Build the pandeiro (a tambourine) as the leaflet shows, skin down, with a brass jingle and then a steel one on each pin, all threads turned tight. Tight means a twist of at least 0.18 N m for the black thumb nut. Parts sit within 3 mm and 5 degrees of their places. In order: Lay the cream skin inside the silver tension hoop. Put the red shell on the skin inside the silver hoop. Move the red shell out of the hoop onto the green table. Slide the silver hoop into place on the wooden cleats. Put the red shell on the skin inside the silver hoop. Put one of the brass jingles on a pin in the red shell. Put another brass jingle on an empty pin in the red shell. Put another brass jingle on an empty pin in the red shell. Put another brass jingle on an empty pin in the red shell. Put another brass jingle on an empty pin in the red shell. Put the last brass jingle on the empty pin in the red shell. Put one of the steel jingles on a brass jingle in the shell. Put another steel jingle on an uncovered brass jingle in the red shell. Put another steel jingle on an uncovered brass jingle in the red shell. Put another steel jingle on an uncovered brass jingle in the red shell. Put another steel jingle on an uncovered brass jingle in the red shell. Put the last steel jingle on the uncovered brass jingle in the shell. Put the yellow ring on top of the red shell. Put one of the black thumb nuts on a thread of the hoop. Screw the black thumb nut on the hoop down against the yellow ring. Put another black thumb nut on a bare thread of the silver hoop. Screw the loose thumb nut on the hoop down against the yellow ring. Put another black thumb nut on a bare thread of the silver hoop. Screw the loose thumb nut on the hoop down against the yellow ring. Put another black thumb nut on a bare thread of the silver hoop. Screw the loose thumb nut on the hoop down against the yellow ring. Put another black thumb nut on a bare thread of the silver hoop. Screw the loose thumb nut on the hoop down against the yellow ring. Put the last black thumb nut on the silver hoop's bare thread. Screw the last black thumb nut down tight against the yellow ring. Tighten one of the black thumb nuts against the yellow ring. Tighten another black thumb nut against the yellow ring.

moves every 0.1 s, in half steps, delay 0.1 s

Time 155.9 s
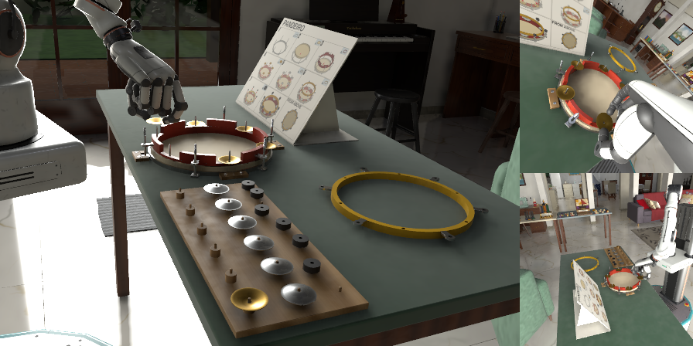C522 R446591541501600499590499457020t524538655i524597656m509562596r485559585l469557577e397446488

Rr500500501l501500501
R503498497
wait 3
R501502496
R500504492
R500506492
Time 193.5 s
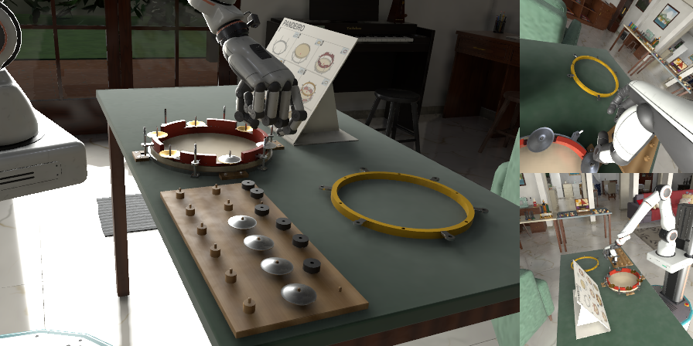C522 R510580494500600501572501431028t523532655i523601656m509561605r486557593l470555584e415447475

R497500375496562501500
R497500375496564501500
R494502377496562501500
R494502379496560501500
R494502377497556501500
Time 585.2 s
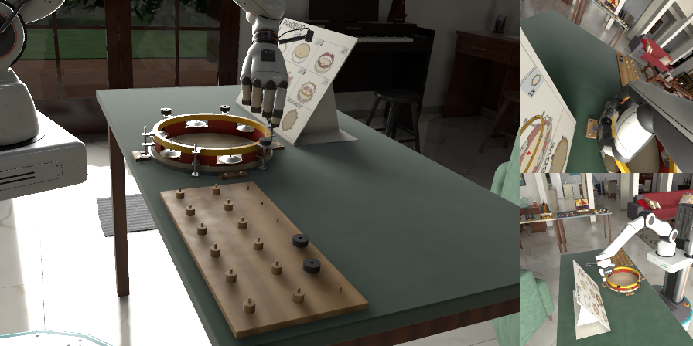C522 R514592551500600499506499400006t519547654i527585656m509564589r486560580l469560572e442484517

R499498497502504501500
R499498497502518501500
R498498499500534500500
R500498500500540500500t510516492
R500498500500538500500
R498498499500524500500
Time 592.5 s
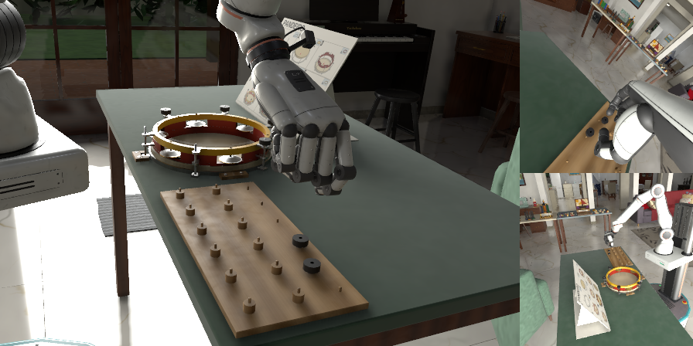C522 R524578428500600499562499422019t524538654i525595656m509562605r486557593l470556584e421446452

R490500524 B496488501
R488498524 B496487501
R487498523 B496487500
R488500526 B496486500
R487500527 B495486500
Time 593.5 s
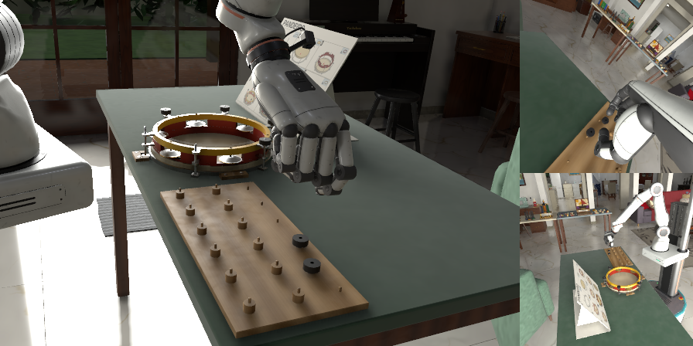C522 R524578429501600499562499422019t524538654i525595656m509562605r486557593l470556584e423445441

R487500529 B496484500
R484500531 B495484501
R486500531 B495484501
R486500531 B495484500
R486500531501500503500 B495483500
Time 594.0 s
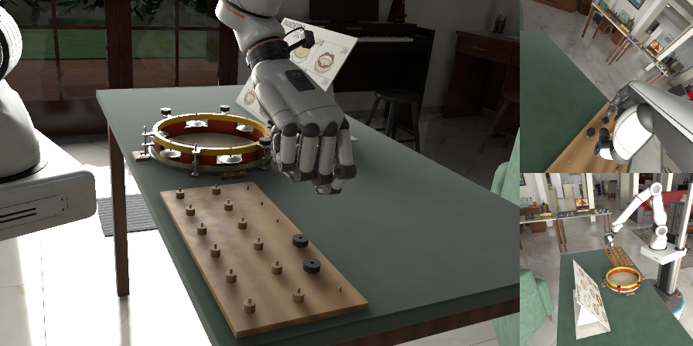C522 R524578429501600499562499422019t524538654i525595656m509562605r486557593l470556584e425445434

R486498531 B495483500
R487498529 B495484500
R487500529 B495484501
R487500529 B495484501
R487500529 B495484500
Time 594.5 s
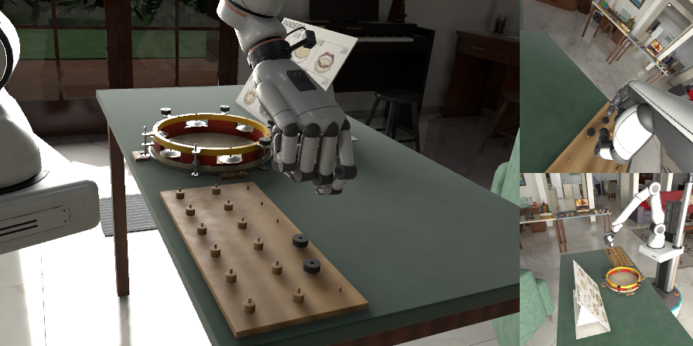C522 R524578429500600499562499422019t524538654i525595656m509562605r486557593l470556584e427445427

R487500529 B495485500
R485500527 B495486500
R485498527 B496486501
R487498527 B496486501
R488500526 B496486500
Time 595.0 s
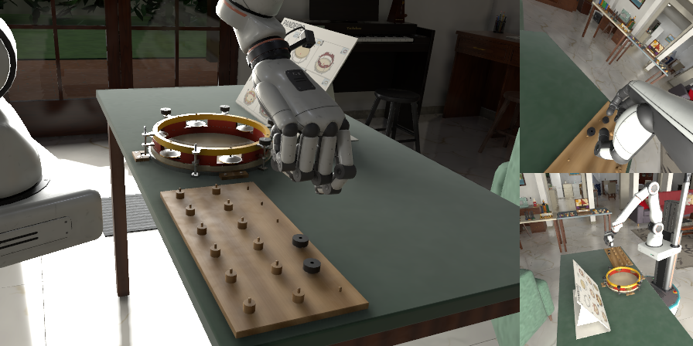C522 R524578429500600499563499422019t524538654i525595656m509562605r486557593l470556584e430444421

R488500524 B496486500
R488500524 B496487500
R491500522 B496488500
R489500522 B496488500
R492498520 B496489501
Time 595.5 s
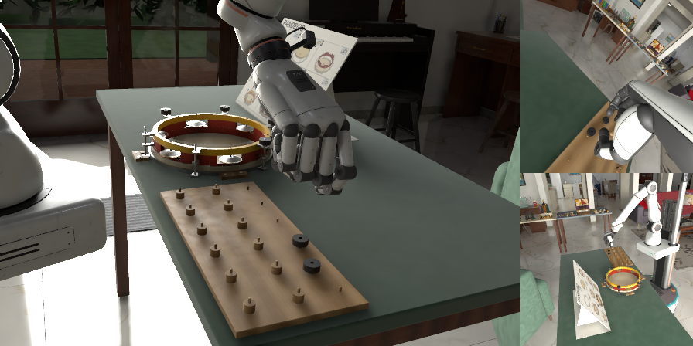C522 R524578429500600499563499422019t524538654i525595656m509562605r486557593l470556584e433445415

R492498519 B497490501
R490498518 B497490500
R491500516 B497491500
R493500515 B497492500
R493500515 B498492500
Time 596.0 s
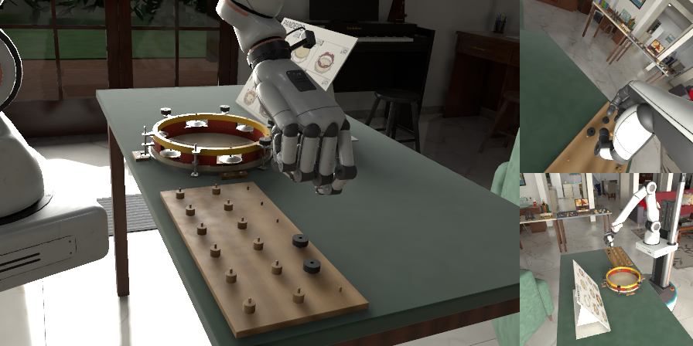C522 R524578429500600499563500422019t524538654i525595656m509562605r486557593l470556584e434445412

R494498513 B498493500
R495498509 B498494500
R493500508 B498495500
R496500507 B499496500
R496500505 B499497500
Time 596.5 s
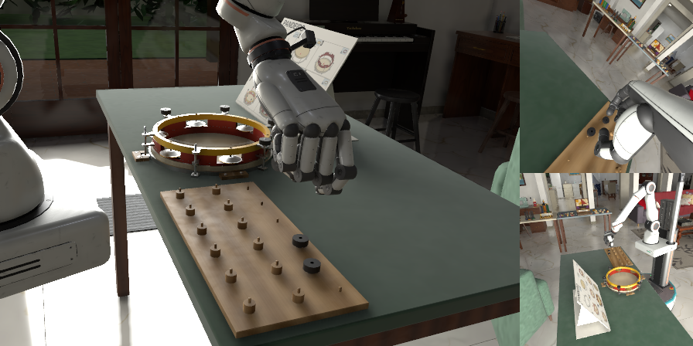C522 R524578429500600499563500422019t524538654i525595656m509562605r486557593l470556584e436445409

R496498505 B499497500
hold
hold
R500500500
hold
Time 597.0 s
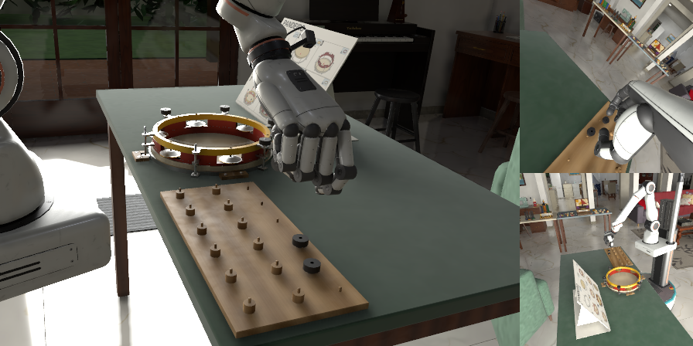C522 R524578429500600499563500422019t524538654i525595656m509562605r486557593l470556584e436445409

hold
R498502499500498500500
R499512497500490500500
R499526496500478500500
R500542494500460500500
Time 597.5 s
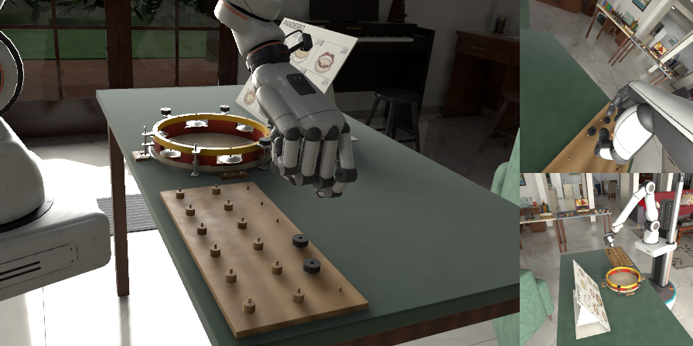C522 R524581429499600499569500428019t524538654i525595656m509562605r486557593l470556584e436445409

R500554494501444498500
R497554495501442498500
R495548496503450499500
R495538496503468499500
R495528496501486498500
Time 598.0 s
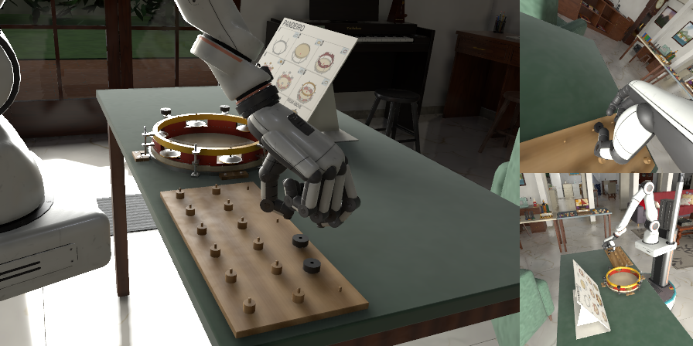C522 R524595428499600499594501465019t524538654i525595656m509562605r486557593l470556584e440445408

R498512499501496498500
R500504500
hold
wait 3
R499498497
hold
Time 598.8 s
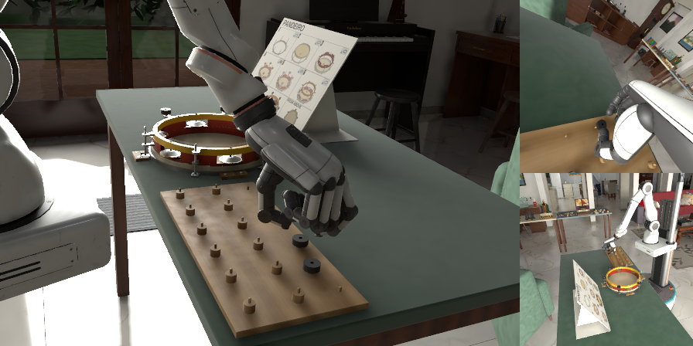C522 R524597428500600500594500467019t524538654i525595656m509562605r486557593l470556584e441446408

hold
hold
R500508500
R500516500
R500522500
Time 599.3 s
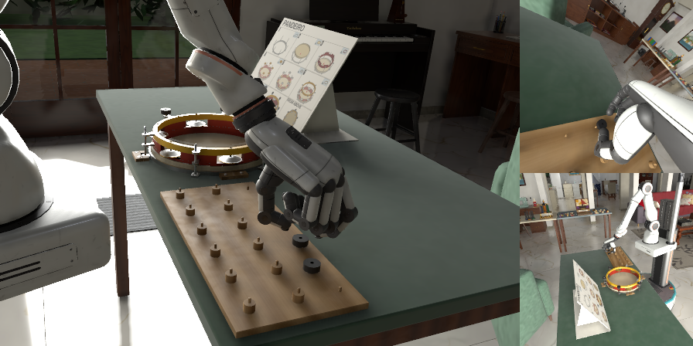C522 R524599428500600500594500467019t524538654i525595656m509562605r486557593l470556584e443446409

R499524502
R499522502
R500514500
hold
Rt500500501
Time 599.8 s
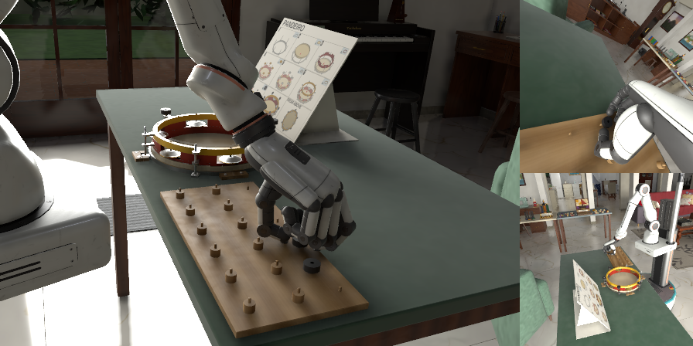C522 R524603428500600500594500467019t524538654i525595656m509562605r486557593l470556584e447448412

R498500499i499500501
hold
Rt500503500i500498501
Rt500505500i500495501
hold
Rt500503500i500495500
Rt500502500i501495500
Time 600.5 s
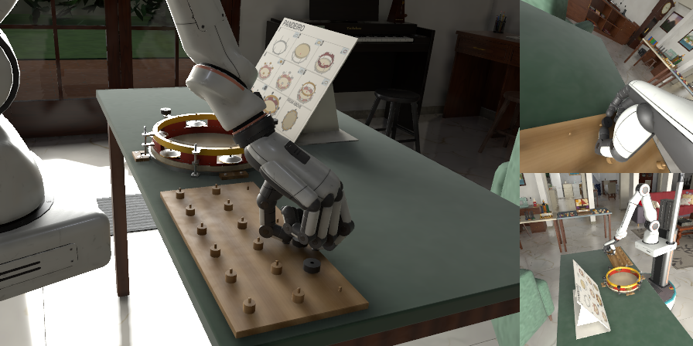C522 R524603428500600500594500467012t524542655i524591657m509561605r486557593l470556584e447448412

Ri501495500
Rt500502500i501495500
Rt500499500i500499500
Rt500502498i500497498m500500499r499500499l500500499
Rt501506497i501494497m500500495r500500496l500500496
